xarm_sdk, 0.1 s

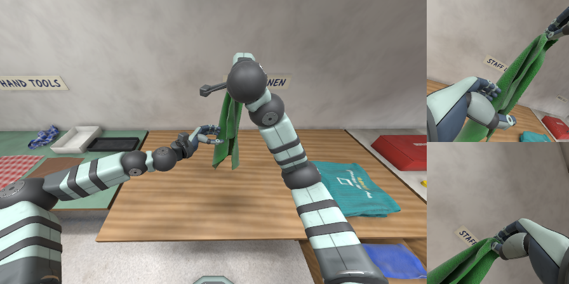R 595 -72 1382, 70 -10 -71, 70 -10 71, 0, tips 12 39 102, 15 51 106, 2 48 105, -11 43 102. L 535 -19 1209, 14 -98 -14, -99 -14 -1, 53, tips 12 -7 105, 18 -72 105, 3 -72 105, -11 -73 102. Base. Head 0 42. Camera 139 1 1534, 74 0 -67, 0 -100 0
right.set_servo_cartesian([595.3, -71.7, 1382.1, 134.9, -0.2, 81.9])
right.set_gripper_position(0)
right.move_thumb(12.4, 39.4, 101.7)
right.move_index(15.5, 50.7, 105.8)
right.move_middle(2.4, 48.4, 105.0)
right.move_ring(-10.5, 42.8, 101.9)
left.set_servo_cartesian([534.6, -18.9, 1209.2, -174.3, -82.0, -87.4])
left.set_gripper_position(554)
left.move_thumb(12.5, -6.7, 104.7)
left.move_index(17.7, -71.8, 105.4)
left.move_middle(3.4, -71.9, 105.3)
left.move_ring(-10.7, -72.6, 102.0)
base.move(0.0, 0.0, 0.0)
head.move(0.0, 42.0)

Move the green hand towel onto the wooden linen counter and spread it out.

right.set_servo_cartesian([595.1, -71.8, 1382.2, 134.9, -0.2, 81.9])
right.move_thumb(16.1, 59.9, 90.2)
right.move_index(16.3, 31.3, 97.6)
right.move_middle(3.5, 40.2, 100.8)
left.set_servo_cartesian([534.6, -18.8, 1209.2, -174.2, -82.0, -87.6])
left.set_gripper_position(557)
left.move_thumb(12.5, -6.9, 104.6)
left.move_middle(3.4, -72.1, 105.3)
left.move_ring(-10.5, -72.3, 102.0)
base.move(0.0, 0.3, 0.0)
